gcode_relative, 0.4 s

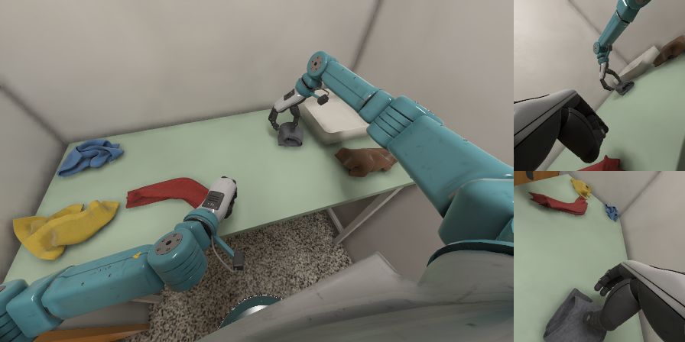R 629 -331 869, -5 -9 -99, 48 87 -11, 42, tips 15 18 124, 21 75 125, 4 75 125. L 410 -64 883, 41 -29 -87, -71 50 -50, 0, tips 21 -44 80, 17 -47 124, 6 -44 75. Base. Head -22 52. Camera 157 -28 1306, 57 -23 -79, -38 -93 0

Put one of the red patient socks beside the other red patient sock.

T1 G91 G1 X-17.7 Y13.7 Z32.0 A3.4 B-2.2 C-3.9 S42.2
